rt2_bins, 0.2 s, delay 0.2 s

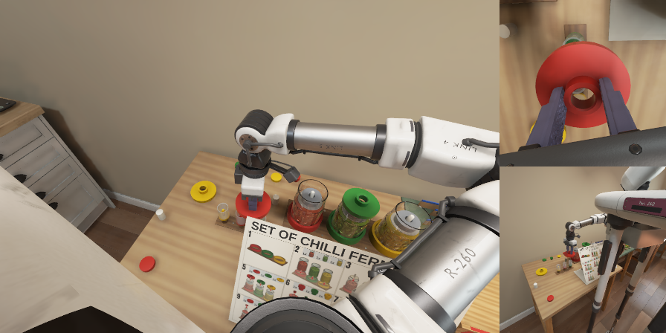R 530 202 194, 0 1 -100, -91 -41 -1, 35. Base. Camera 239 41 670, 59 35 -73, 51 -86 0

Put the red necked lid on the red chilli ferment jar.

0 161 98 131 128 127 126 255 128 128 128
